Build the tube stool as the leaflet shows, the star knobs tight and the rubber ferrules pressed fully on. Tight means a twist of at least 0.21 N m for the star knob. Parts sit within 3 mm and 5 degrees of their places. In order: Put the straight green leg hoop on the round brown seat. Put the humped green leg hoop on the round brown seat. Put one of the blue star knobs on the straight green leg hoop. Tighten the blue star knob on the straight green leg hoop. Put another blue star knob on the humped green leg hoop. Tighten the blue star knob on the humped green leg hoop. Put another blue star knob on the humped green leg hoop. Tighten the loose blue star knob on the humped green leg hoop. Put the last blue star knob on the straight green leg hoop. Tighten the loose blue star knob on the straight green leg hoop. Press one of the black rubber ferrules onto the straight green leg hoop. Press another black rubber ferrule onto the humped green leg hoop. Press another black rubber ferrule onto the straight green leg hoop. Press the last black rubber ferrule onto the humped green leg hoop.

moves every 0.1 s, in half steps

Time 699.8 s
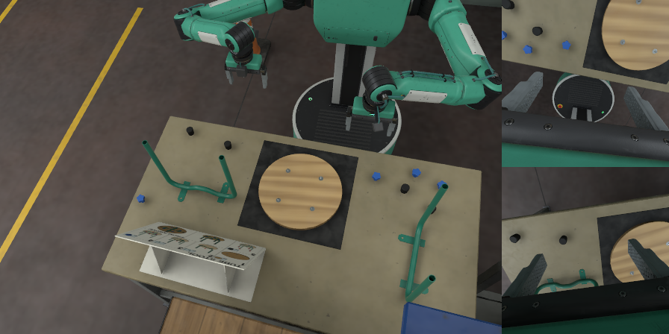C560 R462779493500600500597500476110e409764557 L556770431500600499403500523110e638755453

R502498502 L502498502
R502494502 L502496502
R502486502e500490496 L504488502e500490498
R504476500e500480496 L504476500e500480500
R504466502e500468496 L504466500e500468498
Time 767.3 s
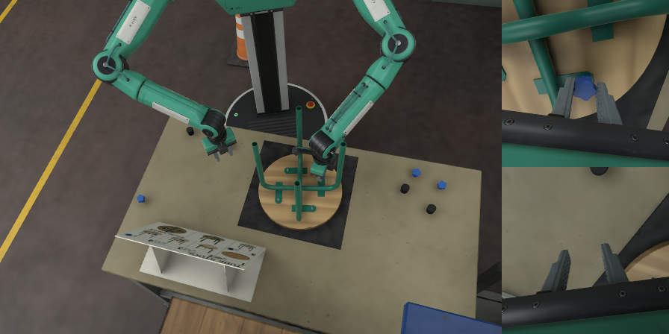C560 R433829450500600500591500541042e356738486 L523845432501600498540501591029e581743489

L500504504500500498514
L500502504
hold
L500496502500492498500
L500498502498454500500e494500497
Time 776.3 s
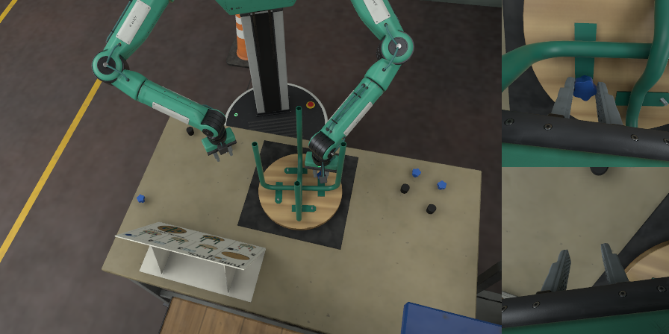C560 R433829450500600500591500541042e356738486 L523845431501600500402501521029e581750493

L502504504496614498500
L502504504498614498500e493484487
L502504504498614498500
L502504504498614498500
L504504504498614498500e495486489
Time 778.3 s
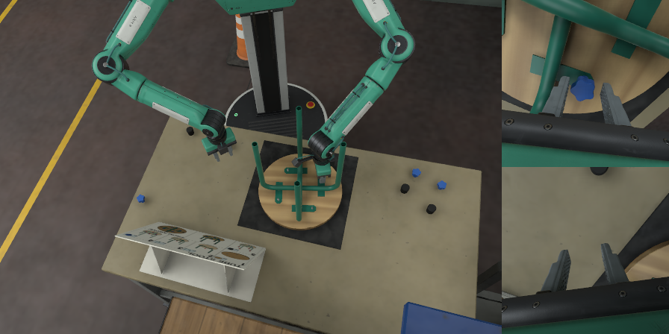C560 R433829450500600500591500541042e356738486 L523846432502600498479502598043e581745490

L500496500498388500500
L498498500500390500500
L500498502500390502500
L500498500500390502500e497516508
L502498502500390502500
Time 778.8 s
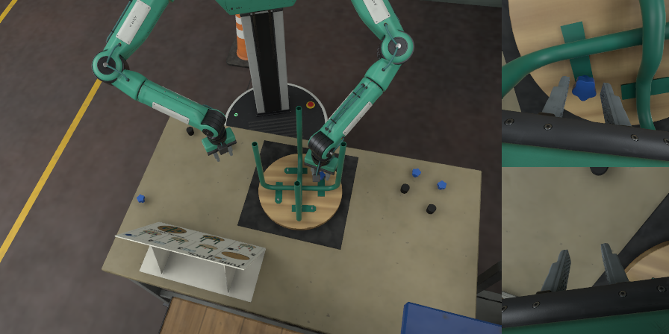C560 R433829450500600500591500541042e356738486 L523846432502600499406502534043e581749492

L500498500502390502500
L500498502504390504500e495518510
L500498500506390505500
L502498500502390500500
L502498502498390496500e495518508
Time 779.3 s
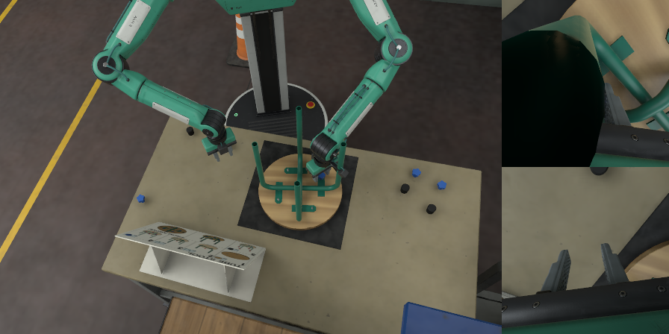C560 R433829450500600500591500541042e356738486 L523846431499600501422500438043e581754496

L502496500497390494500
L500498500496390496500
L500498502496390498500e493518509
L502498502496394498500
L502496500498422500500
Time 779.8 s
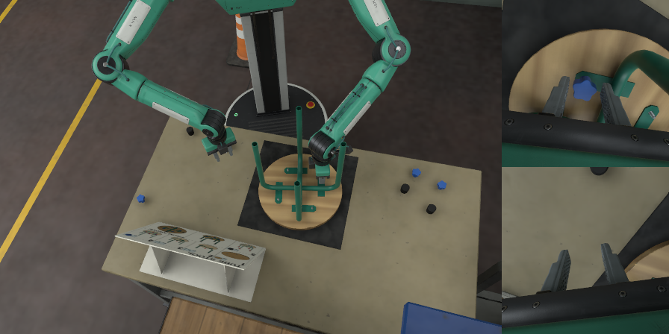C560 R433829450500600500591500541042e356738486 L523845431502600498500498400043e581759499

L500498502500454500476
L502498502500480500500
L500498502
hold
L500498502498508500500
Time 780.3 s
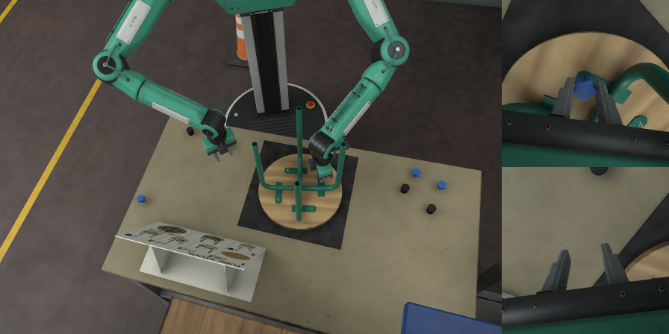C560 R433829450500600500591500541042e356738486 L523845431502600499521498402029e580760500

L500498502500546500500
L500500502500588500500e500480484
L500500502502610502500
L500500504504614504500
L500502504505614507500e497482486
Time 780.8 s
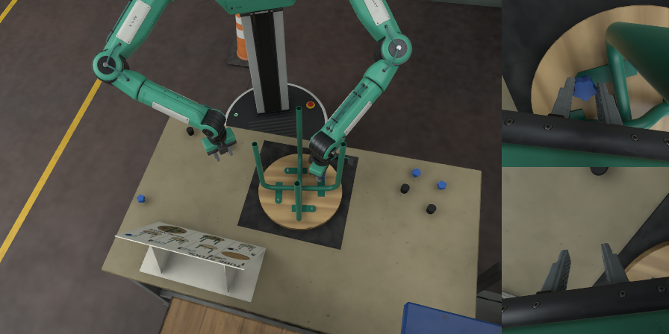C560 R433829450500600500591500541042e356738486 L523845431500600499441499420029e581756497

L500502504505614507500
L500502504502614504500
L500502504498614500500e495486487
L502502504496612500500
L502502504494612497500e497482488
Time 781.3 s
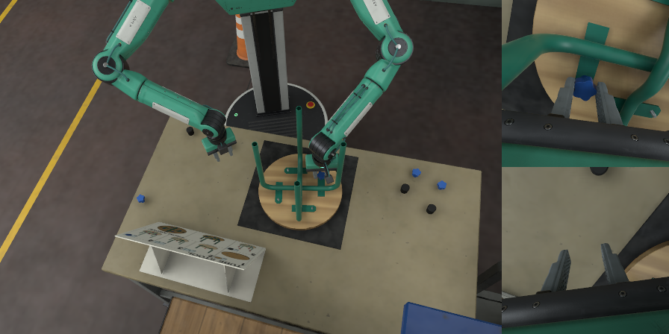C560 R433829450500600500591500541042e356738486 L523845431500600500401500511029e581751493

L502502504494614497500
L502504504498610498500
L502504504498590498500e495488489
L502504504498570498500
L502504504498560498500
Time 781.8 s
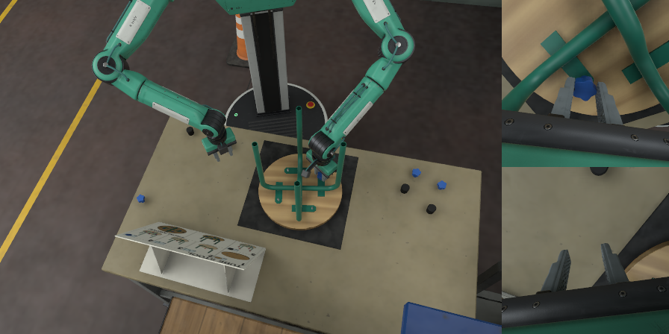C560 R433829450500600500591500541042e356738486 L523845431501600499441501581029e581747491

L502504504498558498500
L502504504498558498500
L502504504500558498500
L502504504500558498500e491492491
L502504504500554498500
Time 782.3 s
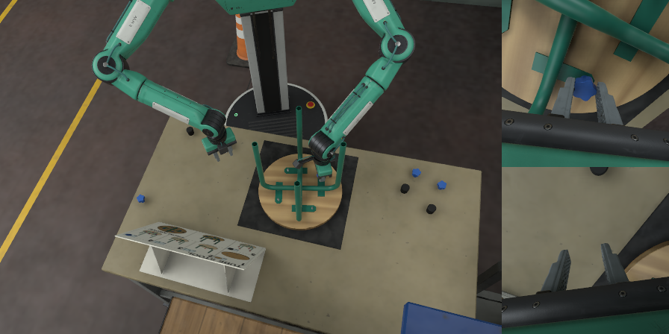C560 R433829450500600500591500541042e356738486 L523845432501600499484501599029e581745490

L502504504500536498500
hold
hold
hold
L502504504500502498514
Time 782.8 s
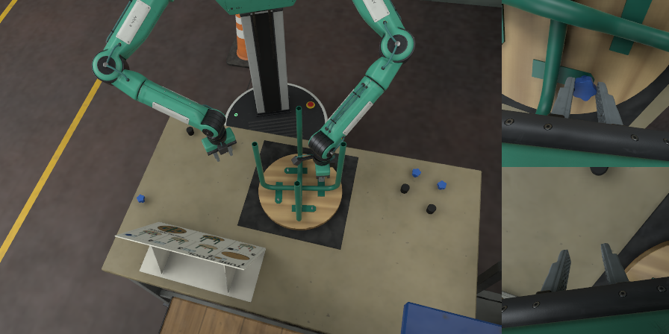C560 R433829450500600500591500541042e356738486 L523845432501600499498501600029e581744489

hold
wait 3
L500496502
hold
hold
hold
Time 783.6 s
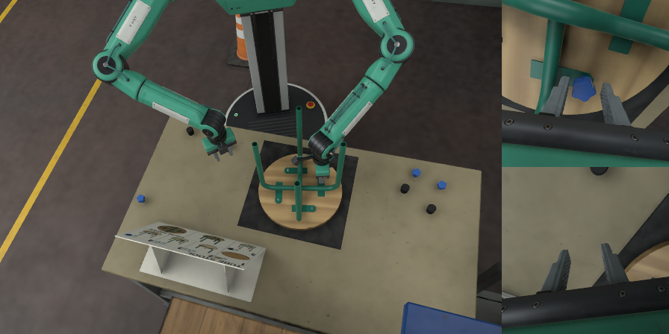C560 R433829450500600500591500541042e356738486 L523846432502600499499501600043e581745489

R480496498500506500500 L500478502
R458492494500514500500 L502458504
R435490488500524500500 L505450511500500502500
R419488482500534500500 L510460521
R406486473500542500500 L527470531
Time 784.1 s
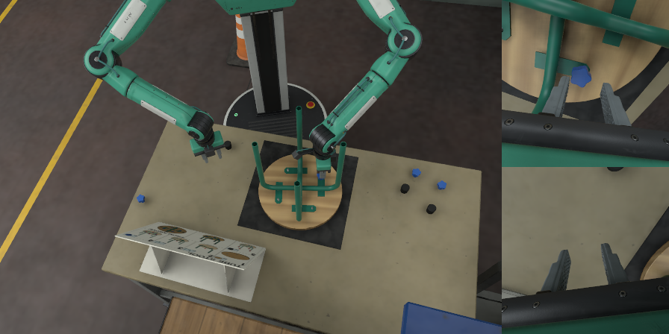C560 R420827447500600500597500525042e348735491 L524837434501600499499501600043e586740490

R399486468500548500500 L548480539502500500500e550480523
R393488463500548500500 L568484549502500502500e563478534
R391490461500542500500 L579482556502500502500e574476547
R390496457500536500500 L590478565e579474558
R388504455500530500500 L592476569502502500500e580472566
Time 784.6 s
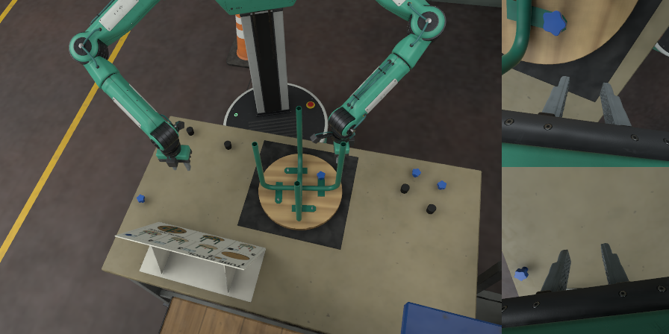C560 R392825436500600500599500485042e338730500 L542832447500600499499501600043e604734501

R388516455498528502500 L578476564502504502500e566474561
R385528459498528502500 L561480556502506500500e551476551
R389538459500530500500 L540486540500500500500e533484535
R393542461500530500500 L524490526500494500500
R407540467500532502500 L511496513
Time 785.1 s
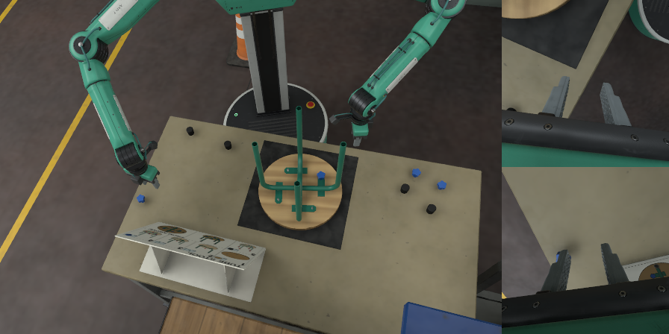C560 R365832426501600500592500462042e337733502 L556828459500600500501500600043e618728514

R420534474498536502500 L504498504
R443526482498536500500
R465516491498532500500
R484506496500520502500
R498500500500508502500
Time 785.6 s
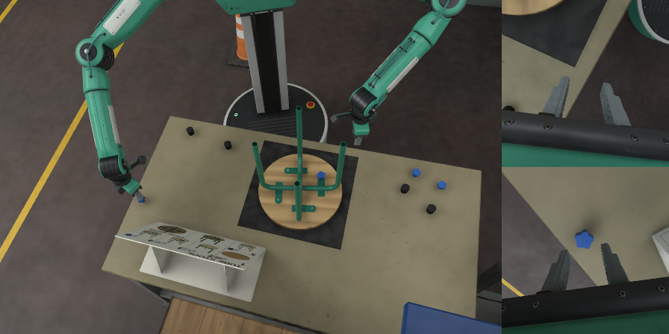C560 R348839420501600500577499436042e341737500 L557828460500600500499500600043e618728515

hold
hold
hold
hold
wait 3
R501516506
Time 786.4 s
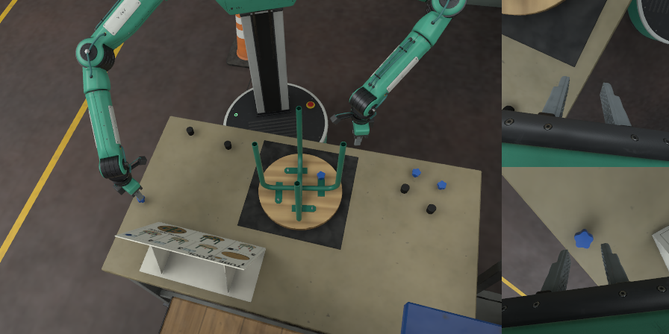C560 R348839420500600500576500435042e341737500 L557828460500600500499500600043e618728515

R501536508
R501544506
R502536502
R502528502
R500522500
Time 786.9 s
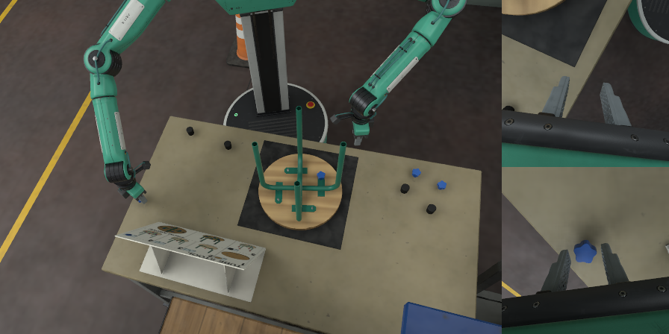C560 R348849421500600500576500435042e345742498 L557828460500600500499500600043e618728515

R500516502
R500510504
R502502502
hold
R502496500500500500477
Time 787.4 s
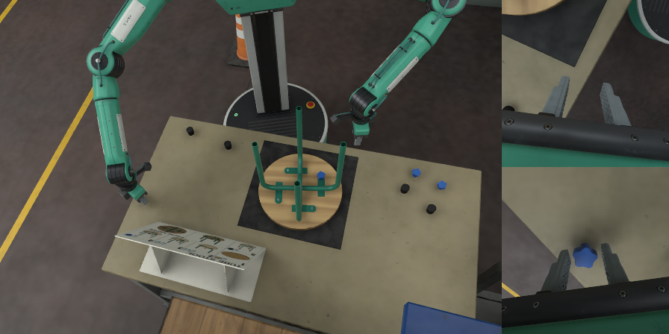C560 R348852421500600500576500435042e347744498 L557828460500600500499500600043e618728515

hold
R500498502
hold
hold
R502490502
R502484502
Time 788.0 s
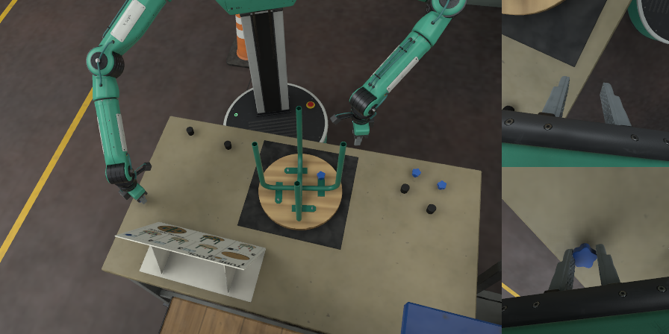C560 R348851421500600500576500435029e347744498 L557828460500600500499500600043e618728515

R500474502
R500472502
R500478502
hold
hold
hold
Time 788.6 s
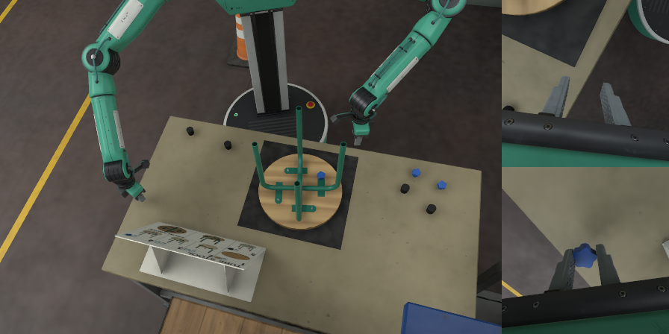C560 R348847421500600500576500435029e344741499 L557828460500600500499500600043e618728515

R500494502 L502496502
R500486502e507490495 L502486502e496488496
R500472502e507476495 L500472502e496474496
R502458502e507464495 L500458502e496464496
R502448504e502456496 L502450502e498458498
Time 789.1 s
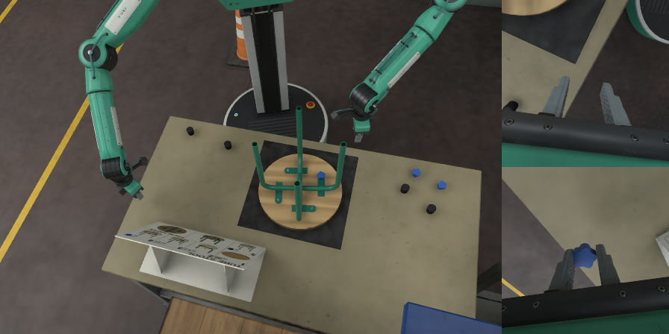C560 R348842421500600500576500435029e344736499 L557823460500600500499500600043e618723515

R500442502e500452498 L502444502e500452498
R500448502e502458496 L500450502e498456496
R502456502e504462496 L500456502e496460496
R502460502e507464495 L502462502e496464496
R500458502e507464495 L502460502e496464498
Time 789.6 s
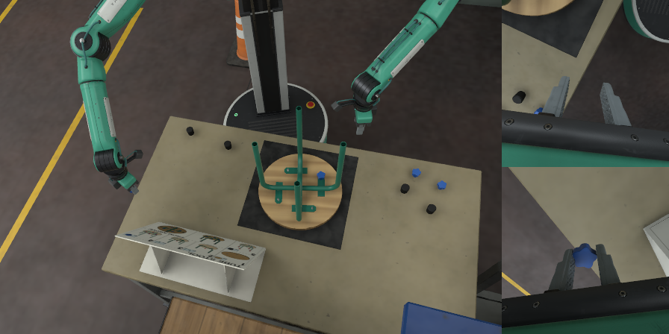C560 R348829420500600500576500435029e343724499 L557810460500600500499500600043e618711515

R500458504e506464497 L502458502e496462498
R502456504e507462495 L500456502e496460496
R502456502e507460495 L500456502e496458496
R502456502e507462495 L500458502e496460496
R502456502e507462495 L502458502e496460496
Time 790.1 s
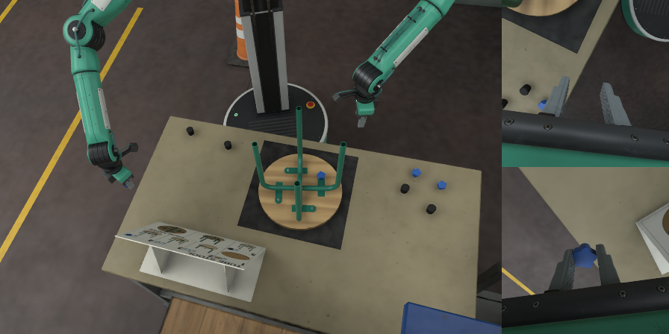C560 R348818421500600500576500435029e343713499 L557799460500600500499500600043e618700515

R502456502e507462495 L502458502e496460496
R500460502e509464495 L502460502e496462496
R500472504e513472493 L500472502e493468493
R502486502 L500488502
hold
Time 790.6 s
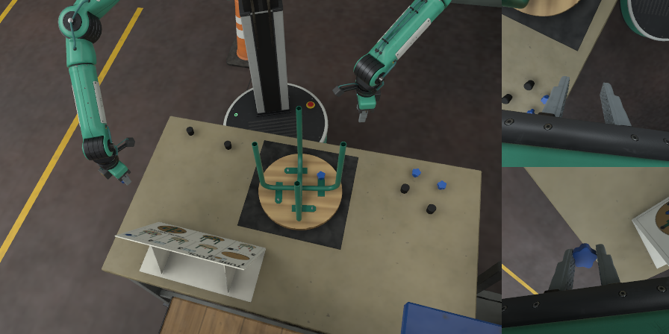C560 R348810421500600500576500435029e344704498 L557791460500600500499500600043e618691515

hold
R500494502
hold
hold
B502503497
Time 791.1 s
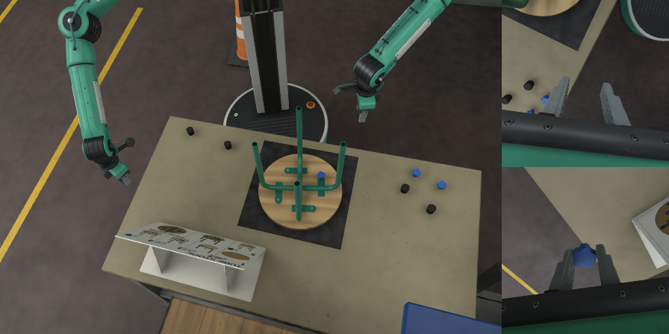C560 R348810421500600500576500435029e344704499 L557791460500600500499500600043e618691515

B505510491
B509519484
B512527477
B516534471
B520540465
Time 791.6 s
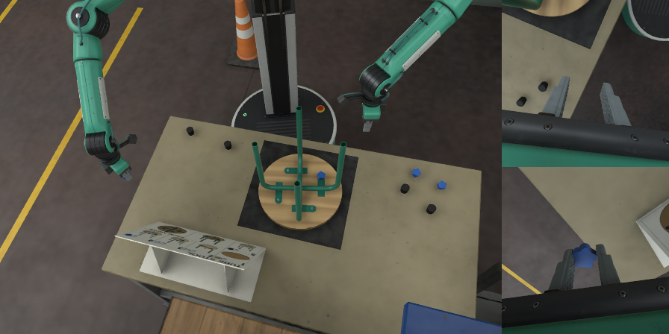C560 R349810426500600500571500429029e350704503 L560791448500600500507500600043e624691501

L502498502 B524546459
B526552454
B528556450
B530559447
B532562445
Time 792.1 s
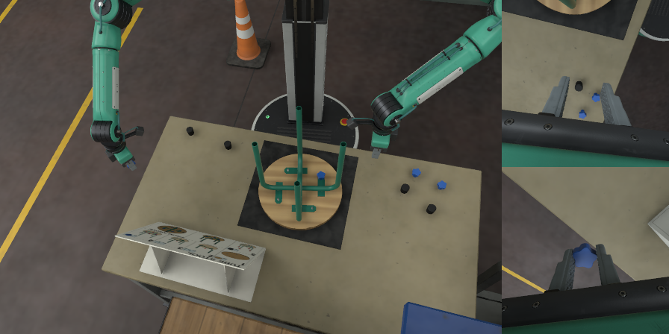C560 R352810437500600500557500418029e366704512 L564791421500600500525500597043e636691463

B533564444
B533564444
R502498500 B533563444
B532561445
B531559447
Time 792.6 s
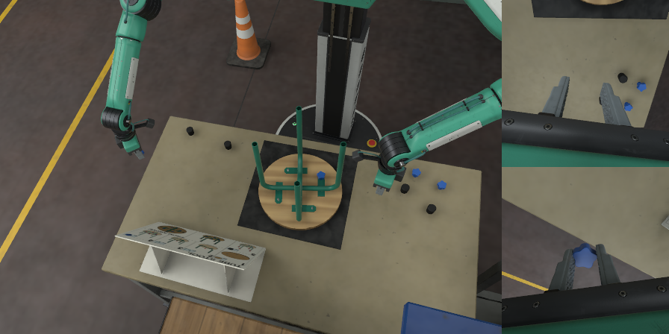C560 R359810448500600500540500409029e388704520 L564791392500600500542500591043e642691416

B529555451
B526551455
B523546460
B519540465
B516533471
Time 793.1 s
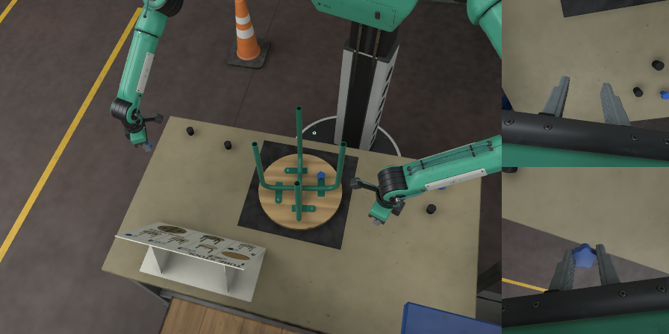C560 R366810456500600500524500403029e406704522 L559791367500600500557500582043e640691379

B512525478
B509517485
B504509491
hold
hold
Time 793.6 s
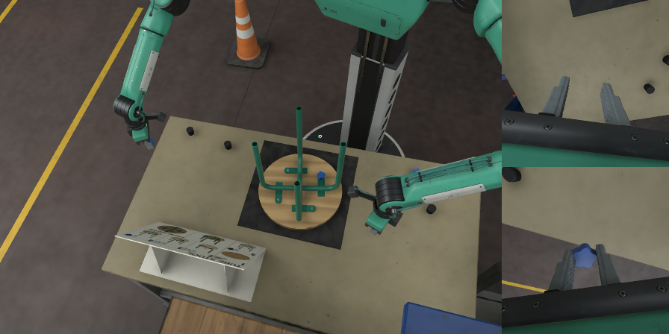C560 R367810458500600500520500402029e411704523 L556791361500600500561500580043e638691368

hold
hold
hold
hold
hold
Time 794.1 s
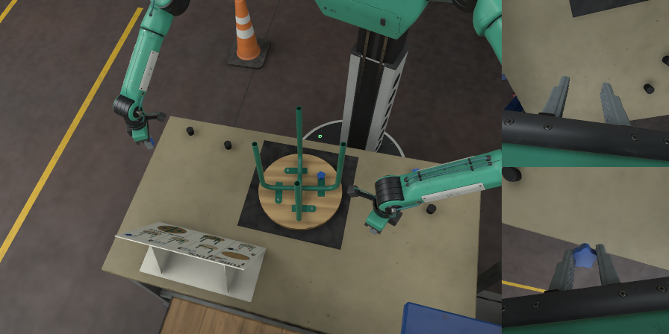C560 R367810458500600500520500402029e411704523 L556791361500600500561500580043e638691368

hold
hold
hold
R516486498500510500500
R533472491500520500500
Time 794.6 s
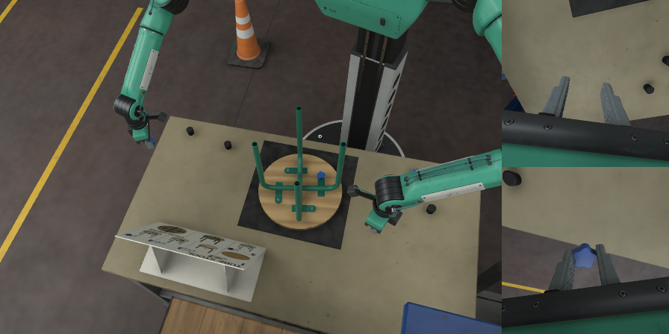C560 R369809458500600500516500401029e411704523 L556791362500600500561500580043e638691368

R548454487500526500500
R562440482500530500500
R571426475500532500500
R578416467500532498500
R580410462500528498500
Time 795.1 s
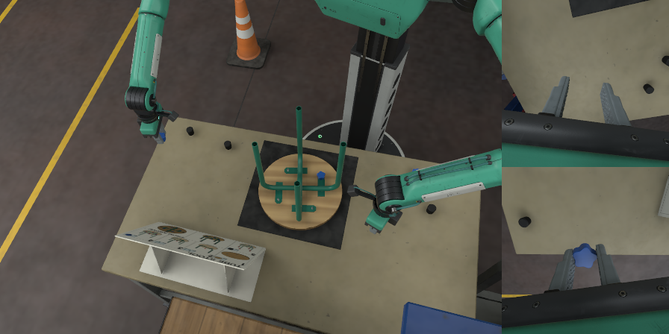C560 R386791451500600500488500401029e408695531 L556791362500600500560500580043e638691368

R580408460500524498500
R580416464500530498500
R579428472500540500500
R578446484500550500500
R573464491500558498500
